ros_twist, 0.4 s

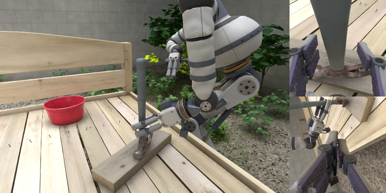R 192 139 254, -5 91 -40, -4 -40 -91, 0. L 217 500 156, 87 -4 -49, -6 -100 -2, 63. Camera 14 1058 470, 31 -89 -33, -95 -32 -1

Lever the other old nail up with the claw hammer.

right_twist: {linear: {x: 0.000, y: 0.000, z: 0.000}, angular: {x: 0.00, y: 0.00, z: 0.00}}
right_gripper: {position: 0.005}
left_twist: {linear: {x: 0.000, y: 0.000, z: 0.000}, angular: {x: 0.00, y: 0.00, z: 0.00}}
left_gripper: {position: 0.000}
